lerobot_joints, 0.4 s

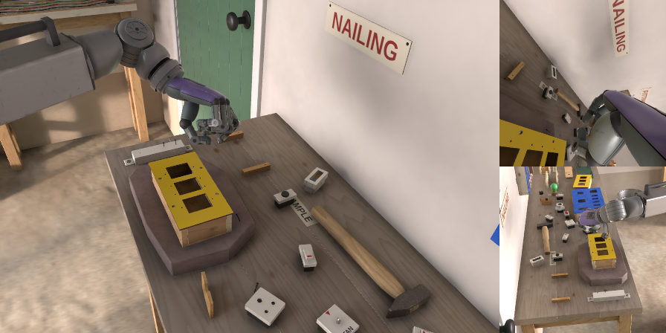R joints -19 93 183 -54 -77 39, 770 80 173, -7 -54 -84, 91 -38 17, 0, tips 18 35 104, 19 61 104, 6 36 87, -8 32 78, -18 32 70. Torso joints 621. Base. Camera 545 -482 601, 37 70 -62, 89 -44 3
{"j1.pos": -19.2, "j2.pos": 92.6, "j3.pos": 182.8, "j4.pos": -53.7, "j5.pos": -77.2, "j6.pos": 38.7, "grip.pos": 0, "thumb_x.pos": 17.6, "thumb_y.pos": 35.3, "thumb_z.pos": 103.6, "index_x.pos": 18.5, "index_y.pos": 60.7, "index_z.pos": 104.2, "middle_x.pos": 6.0, "middle_y.pos": 36.2, "middle_z.pos": 86.8, "ring_x.pos": -8.5, "ring_y.pos": 31.6, "ring_z.pos": 78.4, "little_x.pos": -17.9, "little_y.pos": 32.1, "little_z.pos": 70.2, "t1.pos": 620.6, "forward.pos": 0.0, "left.pos": 0.0, "turn_left.pos": 0.0}

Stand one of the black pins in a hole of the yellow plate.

{"j1.pos": -27.2, "j2.pos": 90.1, "j3.pos": 196.4, "j4.pos": -63.2, "j5.pos": -79.4, "j6.pos": 31.4, "grip.pos": 0, "thumb_x.pos": 17.5, "thumb_y.pos": 35.1, "thumb_z.pos": 103.6, "index_x.pos": 18.9, "index_y.pos": 60.0, "index_z.pos": 104.0, "middle_x.pos": 5.8, "middle_y.pos": 36.7, "middle_z.pos": 87.0, "ring_x.pos": -8.5, "ring_y.pos": 31.5, "ring_z.pos": 77.9, "little_x.pos": -17.5, "little_y.pos": 32.2, "little_z.pos": 69.8, "t1.pos": 620.6, "forward.pos": -0.1, "left.pos": 0.0, "turn_left.pos": 0.0}
